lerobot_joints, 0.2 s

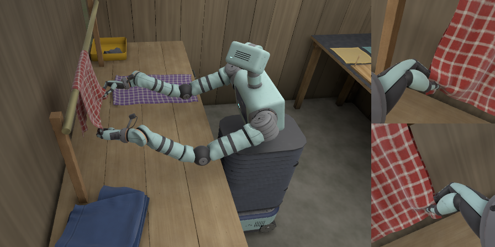R joints 74 16 6 62 38 -46 72, 822 -134 1027, 56 77 -30, 82 -54 16, 0, tips 11 34 105, 18 40 105, 3 39 105. L joints 73 16 5 62 38 -46 73, 821 127 1020, 56 -77 -31, -83 -54 -16, 0, tips 9 -35 104, 18 -37 104, 3 -41 106. Torso joints 149. Base. Camera 618 1116 1893, -13 -74 -66, -99 15 4
{"right_j1.pos": 74.0, "right_j2.pos": 16.5, "right_j3.pos": 6.3, "right_j4.pos": 61.6, "right_j5.pos": 38.1, "right_j6.pos": -45.9, "right_j7.pos": 72.1, "right_grip.pos": 0, "right_thumb_x.pos": 11.1, "right_thumb_y.pos": 34.5, "right_thumb_z.pos": 104.7, "right_index_x.pos": 18.0, "right_index_y.pos": 39.5, "right_index_z.pos": 104.6, "right_middle_x.pos": 3.3, "right_middle_y.pos": 39.4, "right_middle_z.pos": 105.3, "left_j1.pos": 73.4, "left_j2.pos": 16.0, "left_j3.pos": 5.4, "left_j4.pos": 61.9, "left_j5.pos": 37.6, "left_j6.pos": -45.6, "left_j7.pos": 72.7, "left_grip.pos": 0, "left_thumb_x.pos": 9.0, "left_thumb_y.pos": -34.7, "left_thumb_z.pos": 104.4, "left_index_x.pos": 17.9, "left_index_y.pos": -37.5, "left_index_z.pos": 103.9, "left_middle_x.pos": 2.7, "left_middle_y.pos": -40.7, "left_middle_z.pos": 105.6, "t1.pos": 148.8, "forward.pos": 0.0, "left.pos": 0.0, "turn_left.pos": 0.0}

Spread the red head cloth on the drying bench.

{"right_j1.pos": 70.8, "right_j2.pos": 15.9, "right_j3.pos": 7.3, "right_j4.pos": 70.4, "right_j5.pos": 38.7, "right_j6.pos": -54.4, "right_j7.pos": 76.9, "right_grip.pos": 0, "right_thumb_x.pos": 18.1, "right_thumb_y.pos": 72.1, "right_thumb_z.pos": 80.7, "right_index_x.pos": 14.2, "right_index_y.pos": 15.6, "right_index_z.pos": 89.6, "right_middle_x.pos": 4.9, "right_middle_y.pos": 25.2, "right_middle_z.pos": 96.9, "left_j1.pos": 70.6, "left_j2.pos": 15.3, "left_j3.pos": 6.5, "left_j4.pos": 70.6, "left_j5.pos": 38.0, "left_j6.pos": -54.1, "left_j7.pos": 77.6, "left_grip.pos": 1, "left_thumb_x.pos": 17.9, "left_thumb_y.pos": -72.4, "left_thumb_z.pos": 80.5, "left_index_x.pos": 13.9, "left_index_y.pos": -15.2, "left_index_z.pos": 89.7, "left_middle_x.pos": 5.1, "left_middle_y.pos": -26.7, "left_middle_z.pos": 97.3, "t1.pos": 148.8, "forward.pos": 0.0, "left.pos": 0.0, "turn_left.pos": 0.0}
